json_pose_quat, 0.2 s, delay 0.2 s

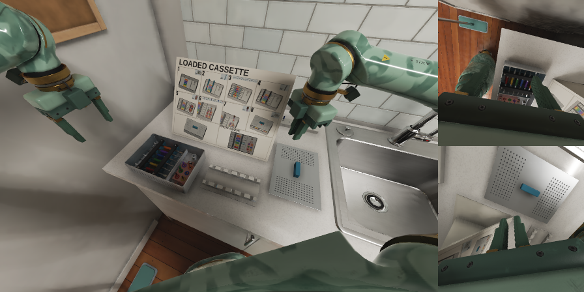R 396 -317 146, 0 0 -100, -100 -5 0, 12. L 508 253 191, 0 1 -100, 82 -57 -1, 78. Base. Head -13 50. Camera 138 -17 466, 63 -14 -77, -22 -97 0
{"right": {"position": [0.396, -0.317, 0.146], "rotation": [0.001, -0.725, 0.689, 0.001], "gripper": 0.012}, "left": {"position": [0.508, 0.253, 0.191], "rotation": [0.005, -0.886, -0.463, -0.001], "gripper": 0.078}, "base": [0.000, 0.000, 0.000], "head": [-0.225, 0.874]}

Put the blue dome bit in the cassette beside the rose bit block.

{"right": {"position": [0.454, -0.417, 0.132], "rotation": [-0.003, -0.623, 0.782, -0.001]}, "left": {"position": [0.509, 0.253, 0.191]}, "head": [-0.223, 0.874]}
